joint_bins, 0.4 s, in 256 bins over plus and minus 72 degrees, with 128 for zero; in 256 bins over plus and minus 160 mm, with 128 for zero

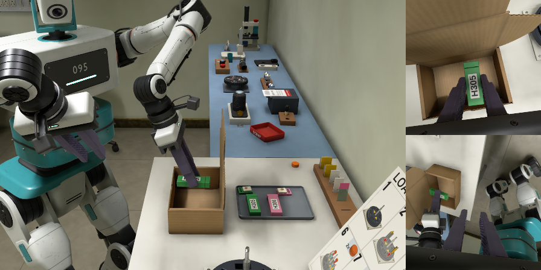R joints 103 56 -80 85 -48 100 -89, 436 -215 289, -19 57 -80, -80 -57 -21, 26. L joints 117 6 -117 96 -84 75 116, 491 43 121, 31 21 -93, 53 -85 -1, 30. Torso joints 298. Base. Camera 1034 -665 680, -53 73 -44, 81 59 0

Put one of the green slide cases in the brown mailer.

128 128 128 128 128 128 128 51 125 123 128 120 129 129 130 54 128 128 128 128
